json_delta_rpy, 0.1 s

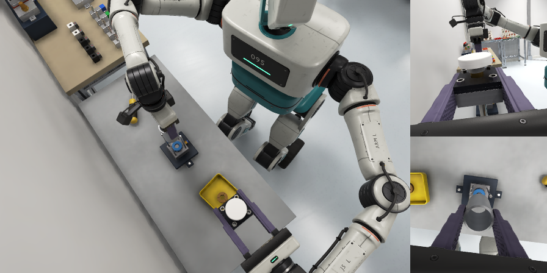R 459 -90 206, 1 0 -100, -21 -98 0, 47. L 520 199 281, -20 -98 0, -98 20 1, 60. Base. Camera 592 265 961, -23 -31 -92, -66 75 -9

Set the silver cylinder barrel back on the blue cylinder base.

{"right": {"position": {"x": -0.3, "y": -0.2, "z": -13.0}, "grip": 0.30}, "left": {"grip": 0.39}}
